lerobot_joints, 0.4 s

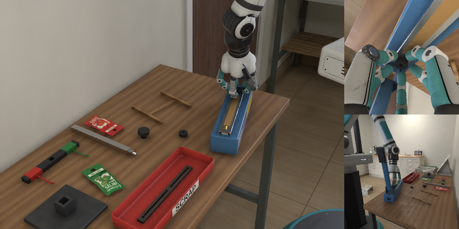R joints -43 33 124 -37 31 67, 411 225 94, 18 -26 -95, 98 17 13, 33, tips 0 -25 146, 24 -8 146, 14 20 146, -14 19 146, -24 -7 146. Torso joints 730. Base. Camera -346 1079 731, 66 -52 -54, -63 -78 -3
{"j1.pos": -43.2, "j2.pos": 33.2, "j3.pos": 123.9, "j4.pos": -36.7, "j5.pos": 30.9, "j6.pos": 67.2, "grip.pos": 21, "thumb_x.pos": 0.0, "thumb_y.pos": -24.5, "thumb_z.pos": 145.7, "index_x.pos": 23.7, "index_y.pos": -7.6, "index_z.pos": 146.2, "middle_x.pos": 14.2, "middle_y.pos": 19.9, "middle_z.pos": 145.9, "ring_x.pos": -14.1, "ring_y.pos": 19.3, "ring_z.pos": 145.9, "little_x.pos": -23.7, "little_y.pos": -7.1, "little_z.pos": 145.7, "t1.pos": 730.0, "forward.pos": 0.0, "left.pos": 0.0, "turn_left.pos": 0.0}

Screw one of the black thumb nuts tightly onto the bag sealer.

{"j1.pos": -43.1, "j2.pos": 33.3, "j3.pos": 123.7, "j4.pos": -36.4, "j5.pos": 30.9, "j6.pos": 19.3, "grip.pos": 22, "thumb_x.pos": 0.0, "thumb_y.pos": -25.8, "thumb_z.pos": 146.4, "index_x.pos": 24.8, "index_y.pos": -7.9, "index_z.pos": 146.2, "middle_x.pos": 15.2, "middle_y.pos": 20.9, "middle_z.pos": 146.9, "ring_x.pos": -14.4, "ring_y.pos": 20.2, "ring_z.pos": 146.3, "little_x.pos": -24.7, "little_y.pos": -8.1, "little_z.pos": 146.7, "t1.pos": 730.0, "forward.pos": 0.0, "left.pos": 0.0, "turn_left.pos": 0.0}
